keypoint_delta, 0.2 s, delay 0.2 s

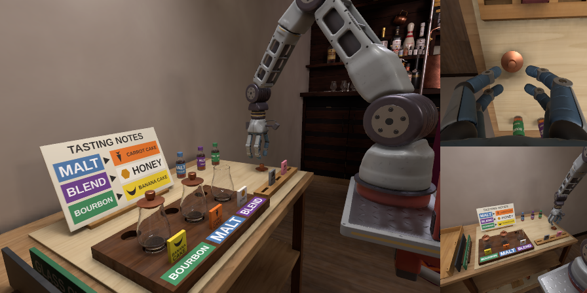R 150 256 1007, -1 100 0, -55 0 -84, 41, tips 18 -28 147, 18 29 146, -18 28 146, -18 -28 146. Base. Camera 336, -1 21 98, 100 3 0

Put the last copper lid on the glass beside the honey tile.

R500534503494499492507499511t500505500i500494500m500495500r500505500
